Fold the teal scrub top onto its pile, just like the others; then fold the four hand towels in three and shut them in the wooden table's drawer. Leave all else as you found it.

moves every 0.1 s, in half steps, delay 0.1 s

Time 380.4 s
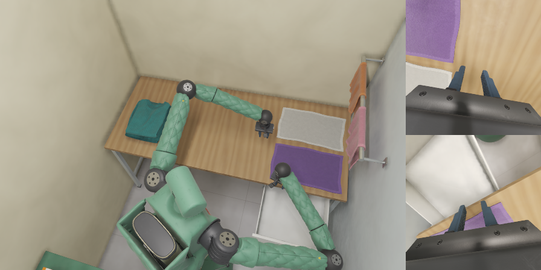C557 R579943439504600498415505553035e622907326 L567933519504600498404504527038e450830538

R483518564498474495500 L549548506498500495497
R484520558498474495500 L545546506500500496500
R485522553499476497500 L541546504500500496500
R488522546499480497500 L536544506e550548488
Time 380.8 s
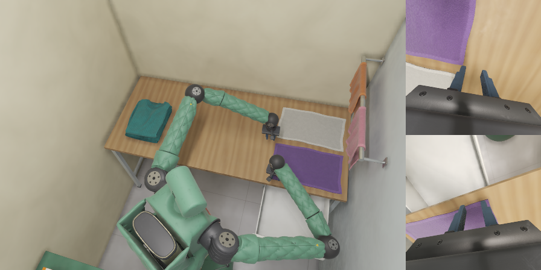C557 R576948452507600497407508535035e621908340 L579944520507600498404507527035e460839537

R490524543499486497500 L532544504499500497500e548546487
R491532538 L531542506
R490538535502498501500 L527544505501500498500
R494540524 L518542505
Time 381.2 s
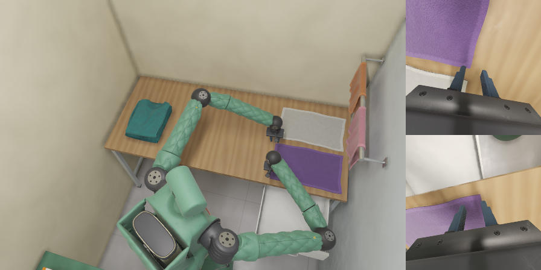C557 R574956462508600497404509527035e619912349 L587956522508600497404508527035e467847535

R495538513 L509538500
R497536505 L503536499e525536491
R497532501 L498534499
R498526499 L497526501
